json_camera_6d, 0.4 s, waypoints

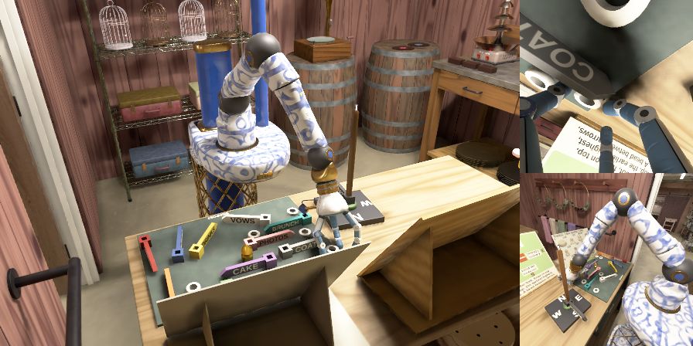R 222 200 1100, 21 98 0, 88 -19 43, 51, tips 0 -56 147, 3 2 143, -36 21 147. Base. Camera 731, -4 -88 -48
{"arm": {"position": [0.222, 0.200, 1.100], "rotation": [-0.415, 0.094, 0.905, 0.884, -0.193, 0.426], "gripper": 0.051, "thumb": [0.000, -0.056, 0.147], "index": [0.003, 0.002, 0.143], "middle": [-0.036, 0.021, 0.147]}, "base": [0.000, 0.000, 0.000]}

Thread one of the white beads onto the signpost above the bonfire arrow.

{"arm": {"position": [0.222, 0.201, 1.100], "rotation": [-0.415, 0.094, 0.905, 0.884, -0.194, 0.425], "gripper": 0.042, "thumb": [0.000, -0.042, 0.146], "index": [0.002, 0.001, 0.143], "middle": [-0.036, 0.021, 0.147]}, "base": [0.000, 0.000, 0.000]}
